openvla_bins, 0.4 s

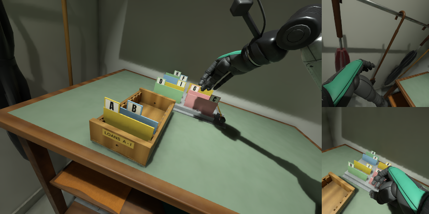R 139 -71 393, -53 65 54, 19 -53 83, 15, tips 15 32 124, 21 62 125, 4 62 125, -13 62 121, -28 64 109. L -342 -45 -161, 9 20 98, 92 35 -15, 96, tips 15 12 123, 21 -106 124, 4 -106 125, -13 -107 122, -28 -104 102. Base. Head -33 9. Camera 258, 24 -83 -50

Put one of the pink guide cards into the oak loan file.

178 130 172 127 128 126 41 128 128 128 128 128 128 128 128 128 128 128 128 128 128 128 128 128 128 128 128 128 255 128 128 128 128 128 128 128 128 128 128 128 128 128 128 128 128 128 128 128 128
